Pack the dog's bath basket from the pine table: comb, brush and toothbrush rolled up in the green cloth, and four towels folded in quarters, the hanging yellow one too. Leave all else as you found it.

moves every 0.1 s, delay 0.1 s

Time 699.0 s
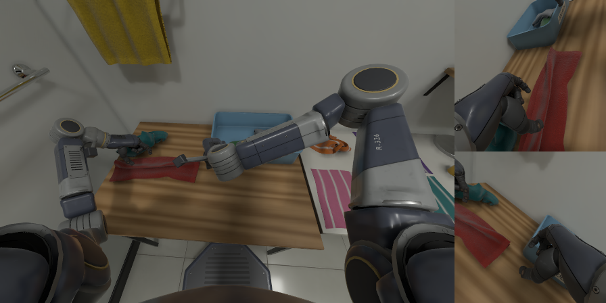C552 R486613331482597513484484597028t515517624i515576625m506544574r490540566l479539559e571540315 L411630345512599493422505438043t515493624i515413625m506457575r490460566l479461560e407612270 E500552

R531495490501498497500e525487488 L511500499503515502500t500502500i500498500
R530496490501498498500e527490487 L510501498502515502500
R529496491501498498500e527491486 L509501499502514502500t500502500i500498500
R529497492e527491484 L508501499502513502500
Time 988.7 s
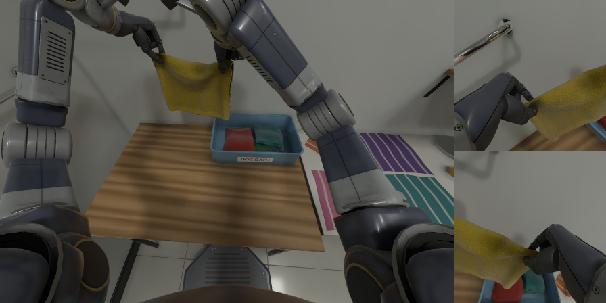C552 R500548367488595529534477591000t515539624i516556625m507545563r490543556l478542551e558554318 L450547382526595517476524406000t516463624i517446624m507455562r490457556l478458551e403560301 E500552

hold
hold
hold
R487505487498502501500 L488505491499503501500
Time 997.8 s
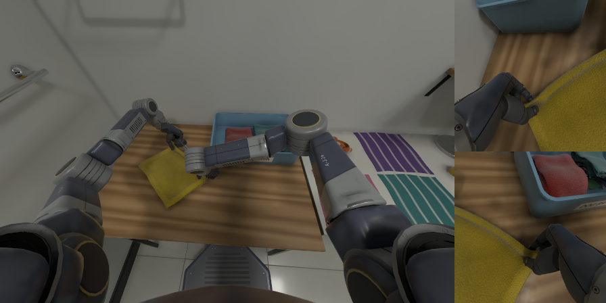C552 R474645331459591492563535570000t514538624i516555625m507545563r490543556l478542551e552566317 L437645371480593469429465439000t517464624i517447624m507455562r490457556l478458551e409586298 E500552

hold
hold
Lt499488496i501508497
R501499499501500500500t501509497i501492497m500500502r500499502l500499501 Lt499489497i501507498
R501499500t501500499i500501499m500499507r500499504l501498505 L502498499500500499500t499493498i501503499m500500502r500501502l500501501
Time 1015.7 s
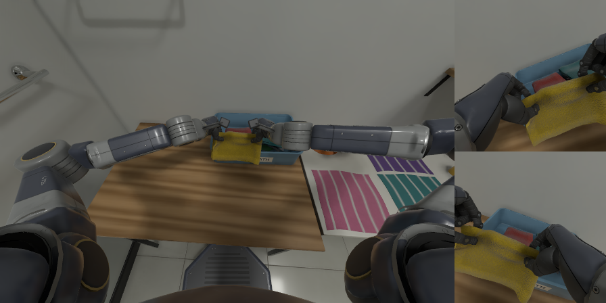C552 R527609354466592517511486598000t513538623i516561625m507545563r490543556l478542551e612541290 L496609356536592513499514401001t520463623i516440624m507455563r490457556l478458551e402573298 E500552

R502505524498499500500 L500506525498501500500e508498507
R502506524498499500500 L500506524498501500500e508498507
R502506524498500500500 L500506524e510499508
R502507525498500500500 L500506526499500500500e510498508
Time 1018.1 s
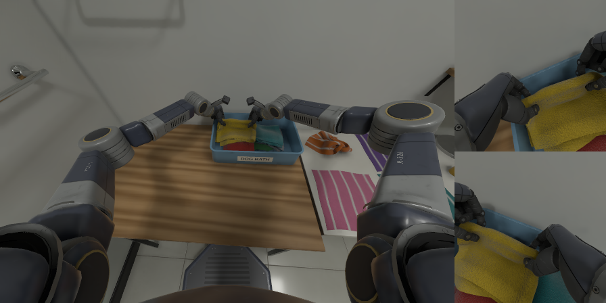C552 R529627394464593502506500600001t513537623i516560624m507545563r490543556l478542551e593553308 L498628397535594498494500400001t520463623i516440624m507455563r490457556l478458551e425574311 E500552

R501503501 L500502501
R501500500499500500500 L500500500i502510497
Rt502507498i501492498m500500502r500499502l500499501 Lt496493498i501507498m500500502r500501502l500501501
Rt502497500i500501500m500499507r500499504l500499503 L499499499499500500500t496503500i500499500m500501506r500504504l501502505
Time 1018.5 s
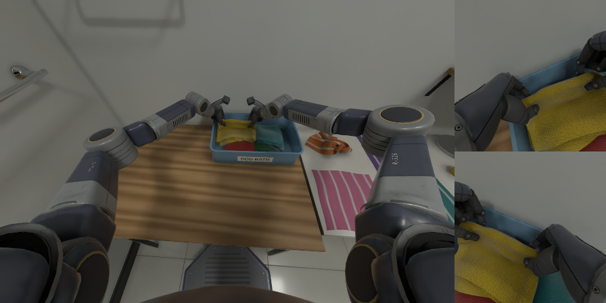C552 R530629395464593499505502600001t513537623i516560624m507545563r490543556l478542551e592556308 L498629398535593496493498400001t520463623i516440624m507455563r490457556l478458551e427575312 E500552

Rt501491501i499505501m500497508r500497507l501497506 L499499500t495509501i499494501m500503508r500502508
Rt501492501i499505501m499499508r500498507l501498507 Lt495509501i499494501m500501508r500501507l501501506
R499499499499500500500t500488501i499509501r500499505 L500499499t497512501i500491501
R499498500t501495500i500504500m500501503 L500498499t499506500i500496500m500499503r500500502l500501502
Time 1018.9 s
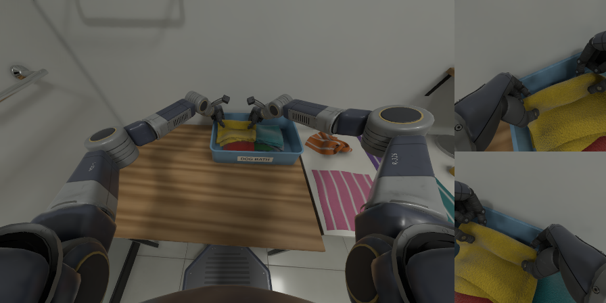C552 R530629395464593499505503600011t515528624i515566626m506543572r490540564l479539558e592556308 L498629398535593495494497400012t515472624i515434625m507457572r490460564l479461557e428575312 E500552

R499496500t500496500i500504500r500500502 L500496500t500504500i500497500m500500502r500500501l500500502
R499493500501500500500m500500501r500500501 L500493500501500500500r500500501l500500501
R499488500502500500500 L500488500
R499483500502500500500t500499500 L500483501502500500500i500499500
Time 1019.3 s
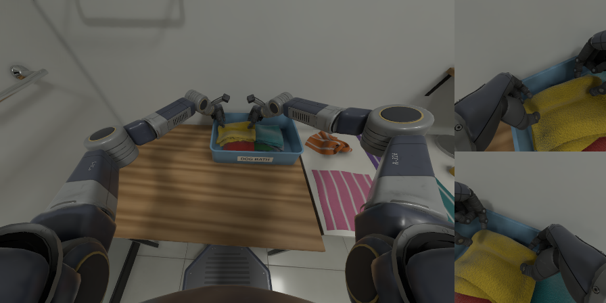C552 R530627396464593499505503600019t515523625i515571626m506543574r490540566l479539559e592556308 L498627398535593496493498400019t515477625i515429626m507457574r490460566l478461560e428574312 E500552

R499481500502501499500e498488501 L500481501
R500481500502501499500t500498500i500502500e499485499 L500482499502499500500t501502500i500498500
R501481496504501499500t500498500 L499481495504498501500i500498500
R504480492506502498500t500497500i500503500 L499480492506498502500t500503500i500497500e489489498
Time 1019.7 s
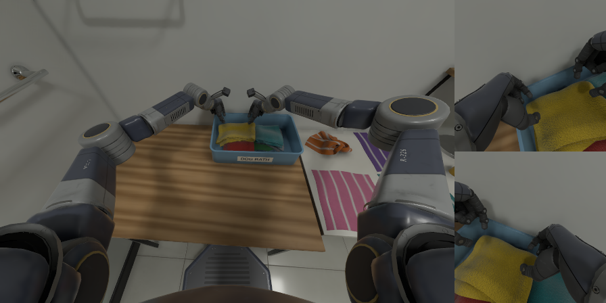C552 R530619397465593503506499600021t515522625i515572626m506543574r490540566l479539559e592550308 L498619399535594499495501400021t515478625i515428626m507457574r490460566l478461560e427571313 E500552

R506477487507503497500t500497500i500503500 L500477487508498502500t500503500i500497500e486486497
R509477482508503497500t500497500 L499476483508497502500t500503500i500497500e485488496
R511478478508502496500t500497500i500503500 L499477479508497502500t500503500i500497500e485491495
R512479476507502497500t500497500e519489482 L499479478508498502500t500503500e485491494
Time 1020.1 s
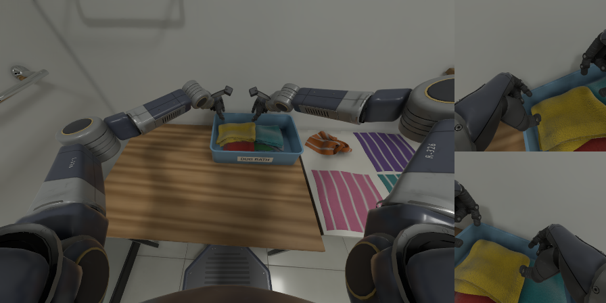C552 R534610391469594515510487599026t515518625i515575626m506543574r490540566l479539559e596539303 L497610394532594511498512401026t515482625i515424626m507457574r490460566l478461560e420566311 E500552

R513482477507503497500t500496500i500504500e525507482 L498482478507498502500t500504500i500497500
R514485477507503497500e526516482 L498485478507498503500i500497500
R514488477508502496500t501496500i500504500e522512482 L499489478508498504500t500504500i500496500
R514491477509502495500 L498491478510498504500
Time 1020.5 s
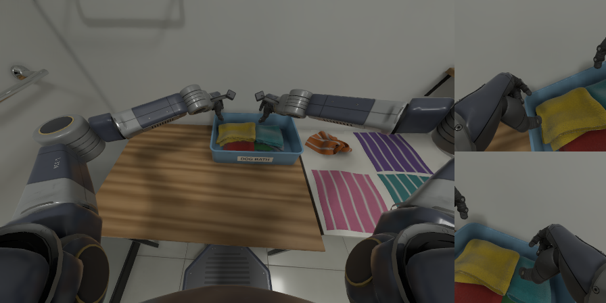C552 R540602382475593527513476596032t515515625i515579626m506543574r490540566l479539559e606538295 L496602385527593524501524403032t515485625i515421626m507457574r490460566l478461560e413563308 E500552

R514493477509502495500t500495500i500504500 L496492477510498504500t500505500i500496500
R515493476510502495500 L495493477510498504500
R516494475510502494500t500495500i500505500e516508480 L496494476510498504500t500505500i500495500e495502495
R517495474509502495500e516508479 L495495475510498504500e494502496
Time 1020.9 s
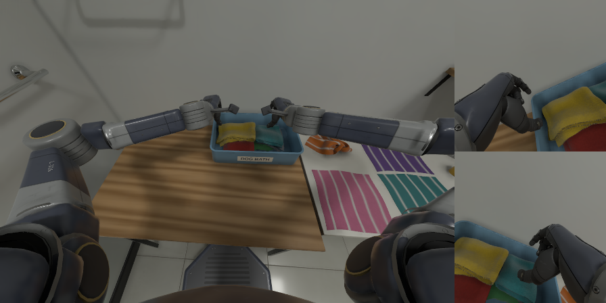C552 R547599372483590541513461591039t515510625i515584626m506543574r490540566l479539559e615542286 L494599376521590539502539408039t515490625i515417626m507457574r490460566l478461560e410564306 E500552

R518497473509502495500t500495500i500505500e516511477 L495497474510498504500t500505500i500495500e495504496
R517499474509502495500e515514477 L495498476509498503500e497506497
R511499484506501497500 L496499485506499502500e498504498
hold
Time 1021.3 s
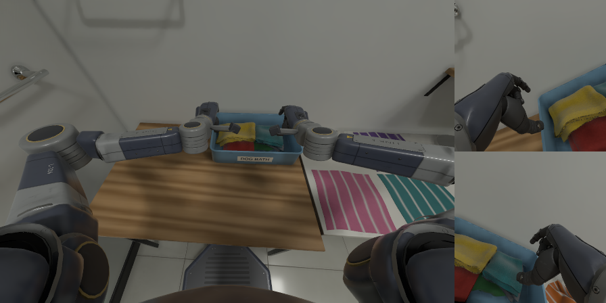C552 R554597362491584553513448585046t515505625i515589626m506543574r490540566l479539559e622547276 L492597366515584552502552415046t515495625i515411626m507457574r490460566l478461560e407565304 E500552

hold
hold
hold
L500499498
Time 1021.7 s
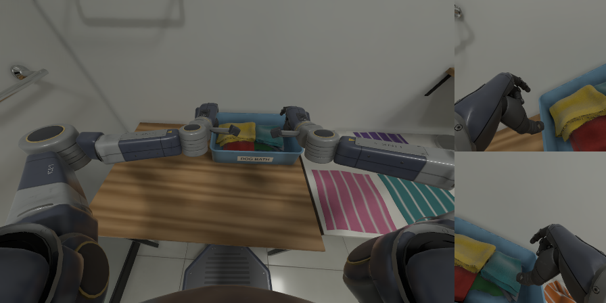C552 R555597362491584553512448584047t515504625i515589626m506543574r490540566l479539559e623547274 L492598366515584552502553415047t515496625i515411626m507457574r490460566l478461560e407565304 E500552

R499499498 L500499497
R498499498
hold
L499500499
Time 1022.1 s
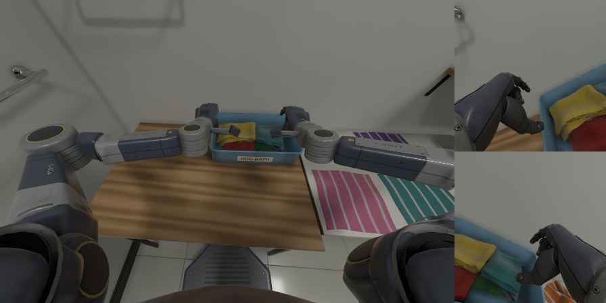C552 R555597362491584553512448584047t515504625i515589626m506543574r490540566l479539559e622547275 L492597366515584552502553415047t515496625i515411626m507457574r490460566l478461560e407565304 E500552

hold
L499499499
R502498495t500498500i500502500 L494498494t500502500i500498500
R507496487501498500500 L485496485501500500500
R511494481502497500500t500496500i500504500 L479495479502501500500t500504500i500496500
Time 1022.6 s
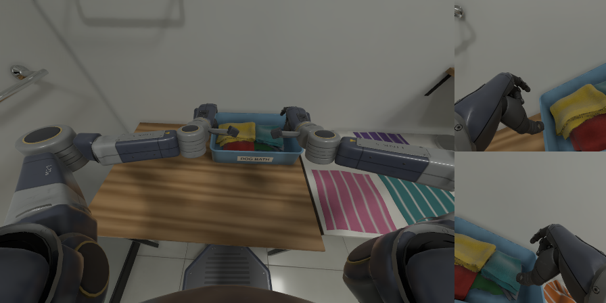C552 R555597360490584553512448584048t515503625i515590626m506543574r490540566l479539559e623547274 L490597364515584552502553415048t515497625i515410626m507457574r490460566l478461560e406565303 E500552

R512494480503497500500e510497470 L477494477502502500500e474497477
R512495481502497500500t500496500i500504500 L477495477502502500500t500504500i500496500e475496476
R512496481502496500500 L477496478502501500500e476496475
R512495481502496500500t500496500i500504500 L477495479502501499500t500504500i500496500e477497472
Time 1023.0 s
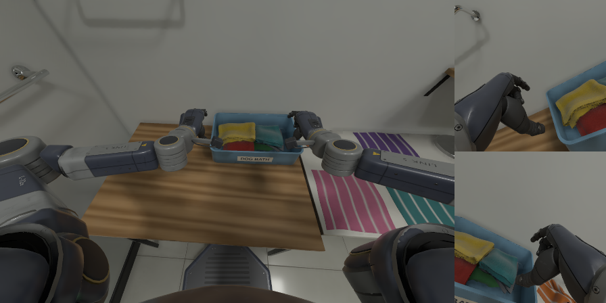C552 R561595353488582556508445583055t515499625i515595626m506543574r490540566l479539559e627546261 L481595355516582555500555417055t515501625i515405626m507457574r490460566l478461560e395565294 E500552

R512494481502497500500 L478495478502501500500e478496471
R512494481502497500500t500496500i500504500 L478495478502501500500t500504500i500496500e478495468
R512495481502497500500 L478495478502502500500
R512496481502497500500t500496499i500503499 L477495478t500504499i500497499
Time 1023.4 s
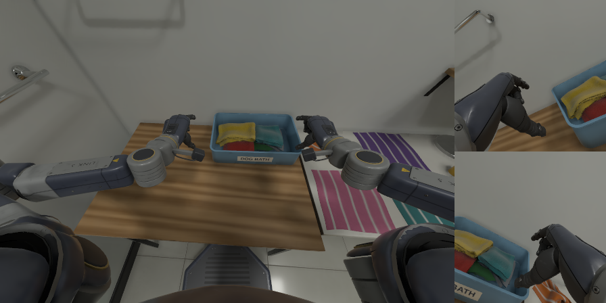C552 R566593345485580558504442582062t515494625i515600626m506543574r490540566l479539559e629546245 L471593346518580557499558419062t515506625i515400626m507457574r490460566l478461560e385564281 E500552

R512495481502496500500t500498500 L477495478502501500500
R512494481502496500500t500496499i500504499 L477495478502501500500t500504499i500496499
R512495481502497500500 L478495478502502499500e488490446
R509496485501498500500 L483496483e492489456
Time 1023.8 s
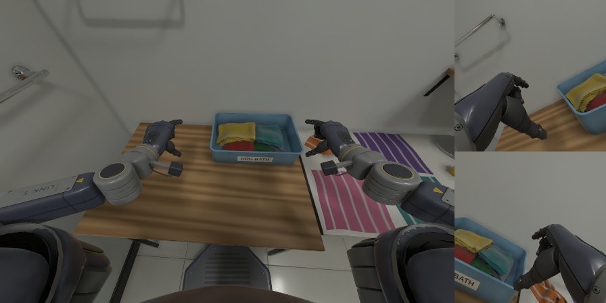C552 R571591337482579559499440580068t515490624i515604624m506543574r490540566l479539559e628547227 L461591336519579559497560420068t514510624i515396624m507457574r490460566l478461560e377562261 E500552

R504498492 L492498492
hold
hold
hold
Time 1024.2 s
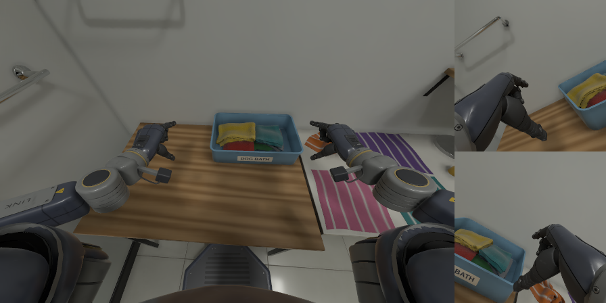C552 R573590334481578559498439579070t515489623i515604624m506543574r490540566l479539559e626547220 L458590334520578559497561421070t514511623i515396624m507457574r490460566l478461560e375559250 E500552

hold
hold
L499500499
hold
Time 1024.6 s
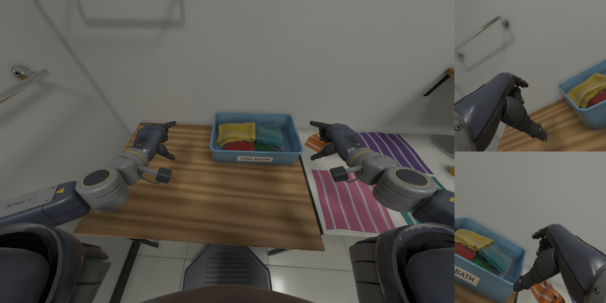C552 R573590334481578559498439579070t515489623i515604624m506543574r490540566l479539559e626547220 L458590334520578559497561421070t514511623i515396624m507457574r490460566l478461560e375559250 E500552

hold
hold
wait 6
L499499499
hold
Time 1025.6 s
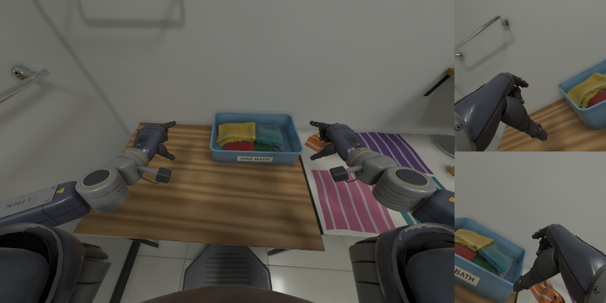C552 R573590334481578559498439580070t515489623i515604624m506543574r490540566l479539559e626547220 L458590334520578559497561421070t514511623i515396624m507457574r490460566l478461560e375559249 E500552

hold
hold
hold
hold
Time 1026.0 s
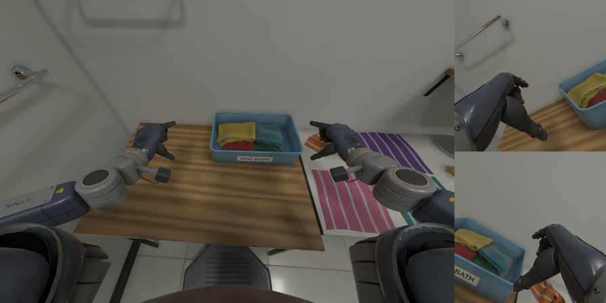C552 R573590334481578559498439580070t515489623i515604624m506543574r490540566l479539559e626547220 L457590334520578559497561421070t514511623i515396624m507457574r490460566l478461560e375559249 E500552

hold
hold
hold
hold
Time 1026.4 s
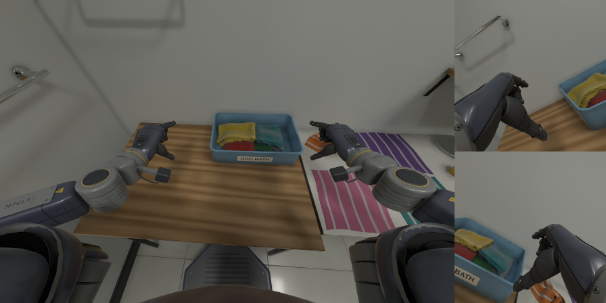C552 R573590334481578559498439580070t515489623i515604624m506543574r490540566l479539559e626547220 L457590334520578559497561421070t514511623i515396624m507457574r490460566l478461560e375559249 E500552

done
